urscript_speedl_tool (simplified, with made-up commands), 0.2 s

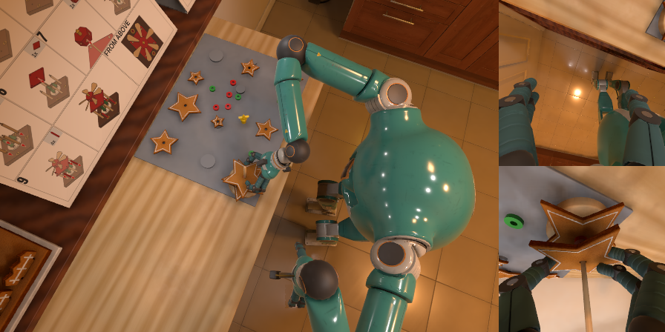R 13 974 278, -59 80 -9, 8 -5 -100, 66, tips 0 -47 145, 12 43 139, -12 28 135. L 140 829 -37, -1 100 -1, 10 1 100, 126, tips 0 75 145, 12 -74 147, -12 -74 147. Base. Camera 1058, 2 95 31, 100 -2 0

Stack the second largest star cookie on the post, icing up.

right: speedl(in_tool([0.056, -0.004, 0.074, 0.00, 0.00, 0.00]), a=5)
right: rq_move(152)
right: set_thumb([0.000, 0.000, 0.000])
right: set_index([0.000, 0.000, 0.000])
right: set_middle([0.000, 0.000, 0.000])
left: speedl(in_tool([0.000, 0.000, 0.000, 0.00, 0.00, 0.00]), a=5)
left: rq_move(0)
left: set_thumb([0.000, 0.000, 0.000])
left: set_index([0.000, 0.000, 0.000])
left: set_middle([0.000, 0.000, 0.000])
set_base([0.000, 0.000, 0.00])
